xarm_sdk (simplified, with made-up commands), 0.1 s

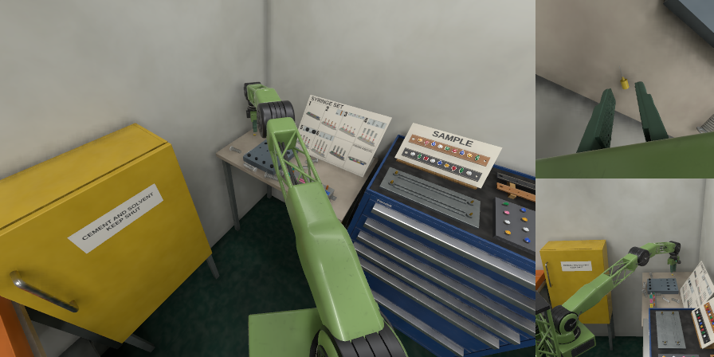R 1179 162 39, 0 0 -100, -100 -6 0, 29. Base. Head -5 44. Camera 22 187 741, 72 -6 -69, -9 -100 0
arm.set_servo_cartesian([1178.8, 162.1, 39.2, -179.8, 0.0, -86.4])
arm.set_gripper_position(240)
base.move(0.0, 0.0, 0.0)
head.move(-5.2, 44.0)

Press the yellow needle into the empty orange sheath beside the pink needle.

arm.set_servo_cartesian([1179.0, 161.4, 36.0, -179.8, 0.0, -86.1])
base.move(-0.1, 0.0, 0.0)
